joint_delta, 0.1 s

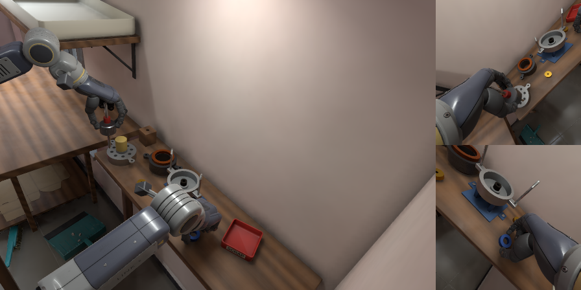R joints 5 21 -8 77 11 -62 -14, 573 -159 17, 0 0 -100, 97 26 0, 22, tips 15 21 124, 15 72 125, 7 43 70, -10 41 61, -22 40 54. L joints 46 40 -57 98 32 -80 7, 540 196 152, 0 0 -100, -97 26 0, 36, tips 16 -21 124, 24 -72 125, 6 -73 125, -10 -42 56, -22 -42 51. Torso joints 650. Base. Camera 268 -427 587, 63 51 -59, 70 -70 16

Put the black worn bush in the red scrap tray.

R499513501537497452510501t500499500i500499500m500500504r500501503l501499502 L500501501501501498501485t502472492i498515497m500514496r500500500l500500500 B500500500
